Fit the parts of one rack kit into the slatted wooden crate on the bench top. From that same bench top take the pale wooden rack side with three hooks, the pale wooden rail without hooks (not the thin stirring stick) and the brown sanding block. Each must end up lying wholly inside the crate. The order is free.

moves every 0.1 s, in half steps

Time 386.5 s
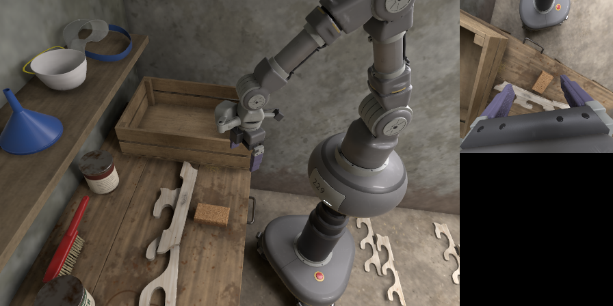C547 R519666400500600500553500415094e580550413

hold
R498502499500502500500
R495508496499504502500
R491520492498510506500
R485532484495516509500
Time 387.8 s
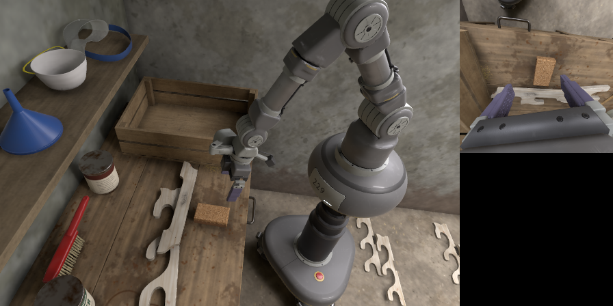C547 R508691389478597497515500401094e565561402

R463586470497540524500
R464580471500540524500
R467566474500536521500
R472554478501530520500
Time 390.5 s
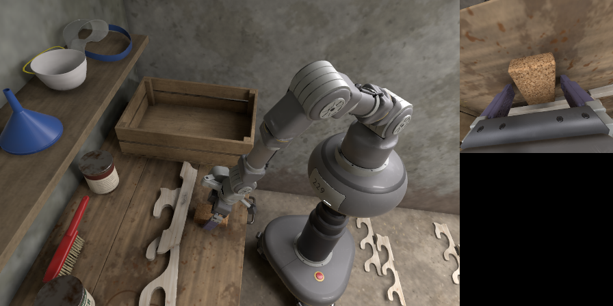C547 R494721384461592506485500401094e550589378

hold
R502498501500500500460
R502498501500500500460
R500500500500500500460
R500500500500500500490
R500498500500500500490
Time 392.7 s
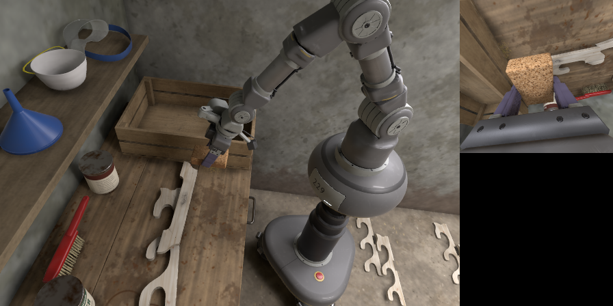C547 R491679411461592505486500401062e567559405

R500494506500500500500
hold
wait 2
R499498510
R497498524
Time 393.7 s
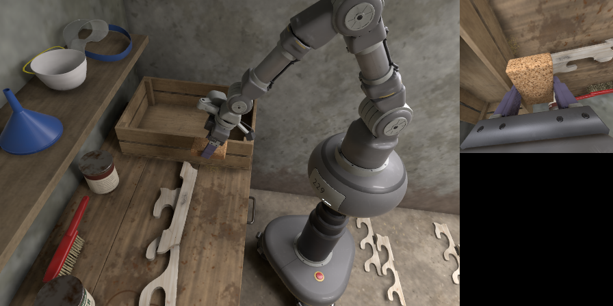C547 R490678422461592505487500401062e566559413

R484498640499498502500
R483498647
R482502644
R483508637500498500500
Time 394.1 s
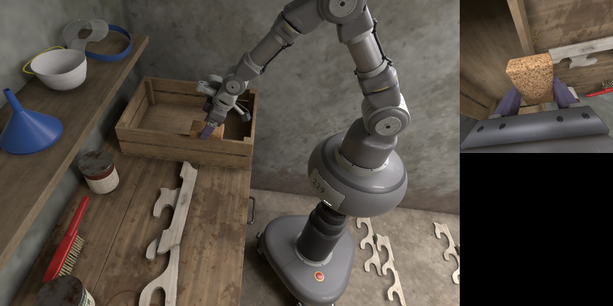C547 R487678443461592504488500401062e564560431

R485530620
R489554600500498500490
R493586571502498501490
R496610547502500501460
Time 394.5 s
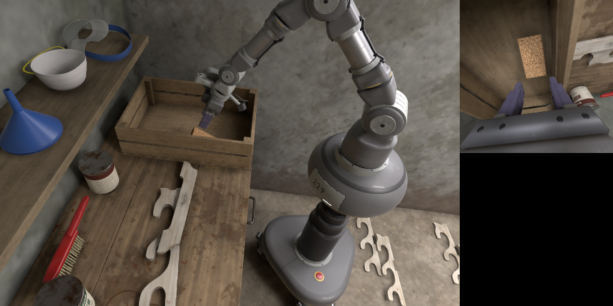C547 R485685460461592504489500401051e561567445

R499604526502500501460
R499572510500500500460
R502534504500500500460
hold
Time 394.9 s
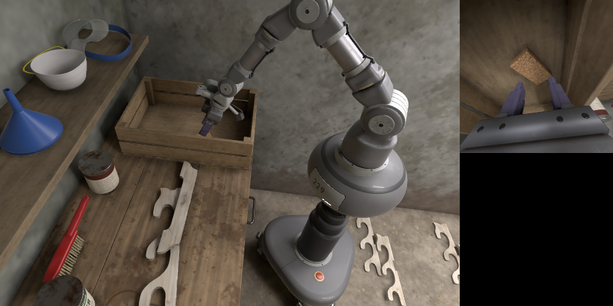C547 R484698463461592504490500401037e555575450

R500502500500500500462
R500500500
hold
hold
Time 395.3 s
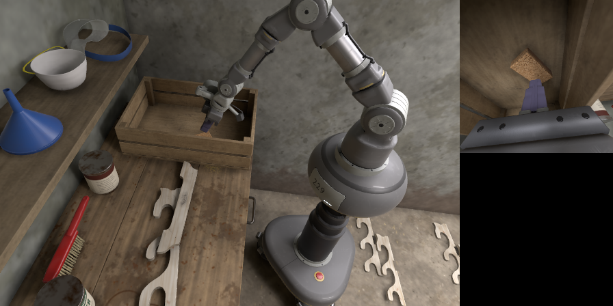C547 R484698463461592504490500401000e555575450

R500500500500496500540
R499504502500492500540
R496510505500482500540
R493516508500472503540
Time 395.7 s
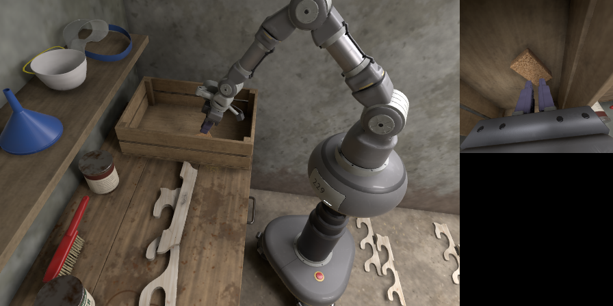C547 R484699463461592503492500400014e555576452

R491522511500462503540
R491526511500456503540
R489528512499452502531
R489528512499452502500
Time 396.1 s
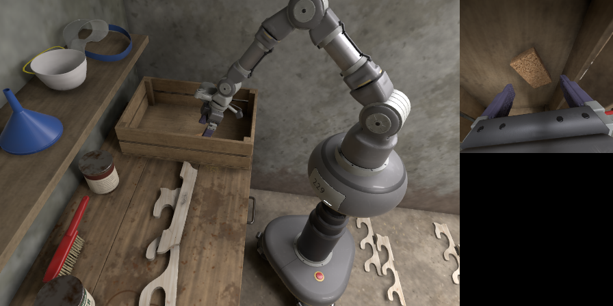C547 R483703465461592495514500401094e557581463

R491526513497456503500
R492522512499462504500
R493516508499472504500
R496510505500482503500
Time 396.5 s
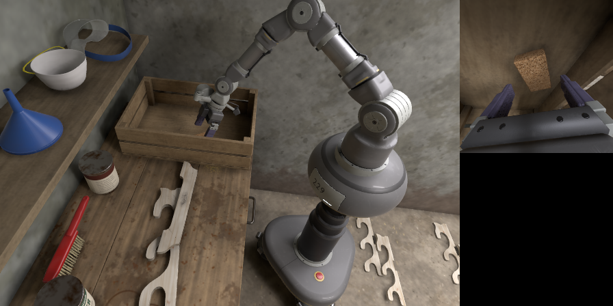C547 R481707467462591486535500406094e559589473

R499506502499490502500
hold
hold
hold
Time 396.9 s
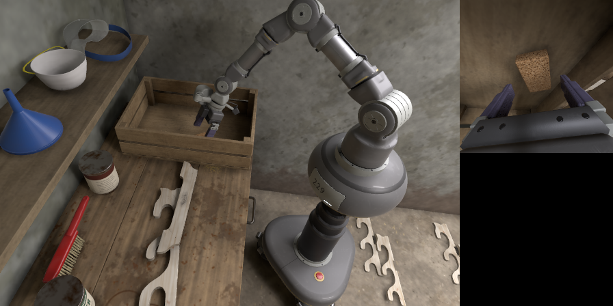C547 R481707467462591483540500408094e560591475

hold
R495512496500498500500
R491526495500494500500
R484544491
R481552491
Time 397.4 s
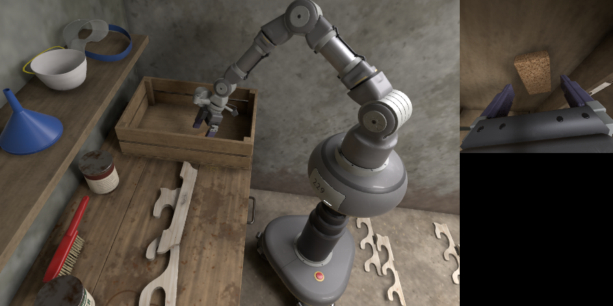C547 R480710466462591483541500409094e558593476

R483548493
R487536494
R491520495
hold
